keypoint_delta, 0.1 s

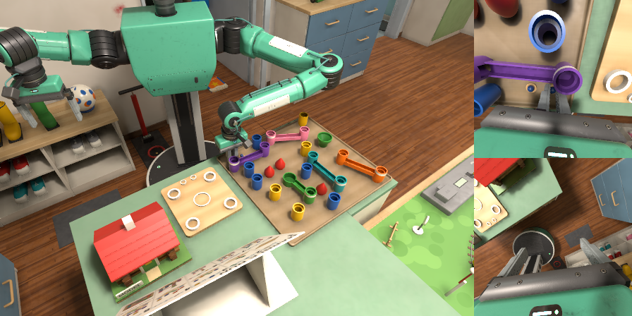R -514 490 640, 0 100 0, -97 0 -23, 110. L -27 780 763, 0 100 0, -89 1 -46, 12. Base. Camera 1561, -1 71 70, 100 1 0

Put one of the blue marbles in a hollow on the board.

R500500500500500500500500500 L500495500510500506489500495
